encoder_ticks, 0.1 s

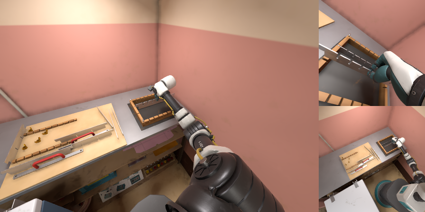R joints 30 44 84 31 -73 15, 551 -547 136, 8 -2 -100, 93 -35 8, 0, tips 15 39 124, 17 52 126, 6 45 62, -10 43 56, -22 42 51. Torso joints 358. Base. Head -45 38. Camera 67 -67 630, 53 -56 -64, -71 -70 2
2390,2548,2999,2401,1217,2222,0,15,39,124,17,52,126,6,45,62,-10,43,56,-22,42,51,358,0,0,2048,1530,2482

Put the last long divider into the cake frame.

2389,2515,2968,2340,1242,2245,0,17,49,121,18,42,122,6,45,62,-11,42,56,-21,42,51,358,0,0,2048,1531,2482
